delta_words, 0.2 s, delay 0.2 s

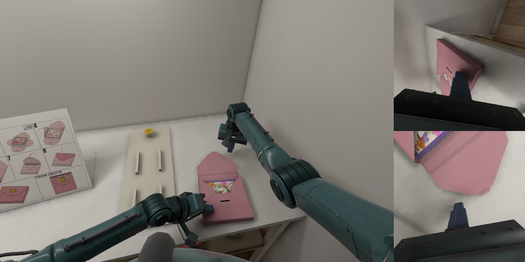R 141 584 533, 0 100 10, -96 -2 27, 0. L 41 590 279, 67 66 33, -69 72 -6, 0. Base. Head -10 42. Camera 627, 0 67 74, 100 0 0

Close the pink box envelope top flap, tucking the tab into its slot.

R left 40 down 11 away 26 tipaway 9 ccw 13 tipright 1 L left 1 down 7 near 1 tipleft 1 B500500500 E501499
